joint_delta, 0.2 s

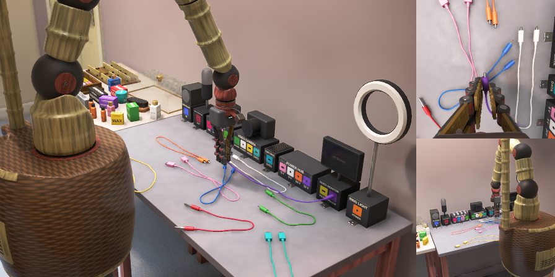R joints 6 19 47 88 0 26 -93, 546 -52 891, 0 0 -100, 100 -5 0, 12. Torso joints 329. Base. Camera -467 -1245 1697, 56 71 -43, 78 -62 0

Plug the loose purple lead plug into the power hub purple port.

R545493486499497529663488 B500500500
